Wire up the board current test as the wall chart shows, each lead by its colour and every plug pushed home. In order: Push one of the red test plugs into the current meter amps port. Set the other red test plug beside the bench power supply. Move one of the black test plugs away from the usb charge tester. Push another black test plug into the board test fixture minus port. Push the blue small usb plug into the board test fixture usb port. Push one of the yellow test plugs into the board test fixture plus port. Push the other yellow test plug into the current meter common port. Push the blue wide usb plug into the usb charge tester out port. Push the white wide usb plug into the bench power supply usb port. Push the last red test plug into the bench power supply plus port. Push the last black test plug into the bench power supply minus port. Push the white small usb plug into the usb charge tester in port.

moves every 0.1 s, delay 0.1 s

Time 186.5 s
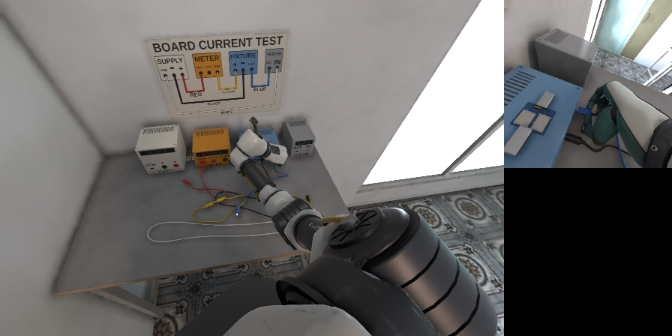C549 R523664404497594533600500509002t516534606i519557609m507545563r490543556l478542551e525620309 E460549

R499498499500501500500
R500498497500503500500
R500499496500505500500
R500499495500507500500t504514493i502485490
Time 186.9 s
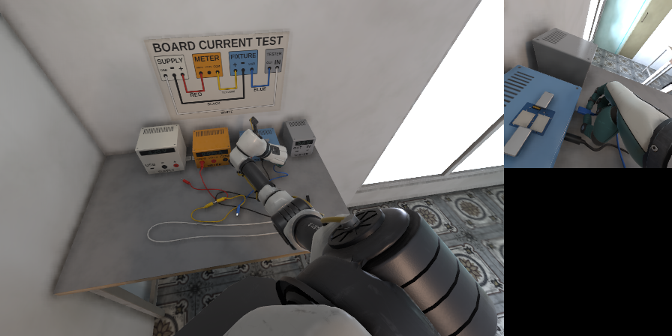C549 R523664404498594533600500507002t517534606i519557609m507545563r490543556l478542551e525620309 E460549

R500498495500508500500t503509496i501490494m500501499l500500499
R500498496500506500500t502507497i501492495
hold
hold
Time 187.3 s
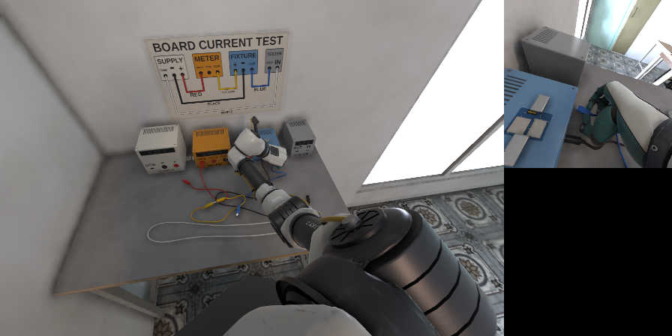C549 R523665402501594534600500498003t519534607i519557608m507546562r490543556l478542550e523619310 E460549

Rm500499501
hold
hold
R500497499500496500500
R500496499501492500500
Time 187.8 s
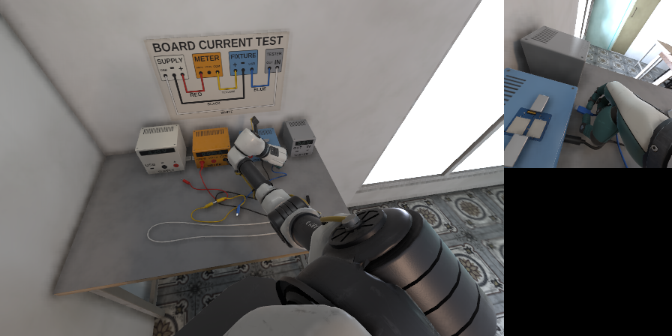C549 R523665402501594533600500498002t519534607i519557608m507545563r490543556l478542550e523619310 E460549

R501495499501490500500
R501496499500490500500
R501497500500494500500
R500498501
